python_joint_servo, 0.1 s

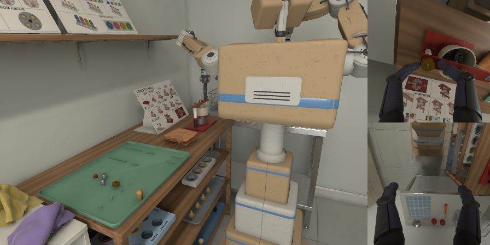R joints 141 -10 -100 90 -68 49 106, 283 15 329, 0 0 -100, 0 100 0, 126, tips 0 -74 146, 0 74 147. L joints -48 128 34 92 -68 22 141, 384 479 174, 0 1 -100, -94 -33 0, 37, tips 0 27 146, 0 -26 146. Torso joints 543. Base. Camera -999 -111 518, 83 46 -33, 47 -88 -5
right.servo_j([2.460, -0.182, -1.745, 1.571, -1.182, 0.856, 1.851])
right.gripper.move(0.126)
right.move_thumb(0.000, -0.074, 0.146)
right.move_index(0.000, 0.074, 0.147)
left.servo_j([-0.840, 2.229, 0.593, 1.603, -1.190, 0.392, 2.464])
left.gripper.move(0.037)
left.move_thumb(0.000, 0.027, 0.146)
left.move_index(0.000, -0.026, 0.146)
torso.move(0.543)
base.move(0.000, 0.000, 0.000)

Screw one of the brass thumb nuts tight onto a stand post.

left.servo_j([-0.854, 2.224, 0.616, 1.589, -1.209, 0.391, 2.662])
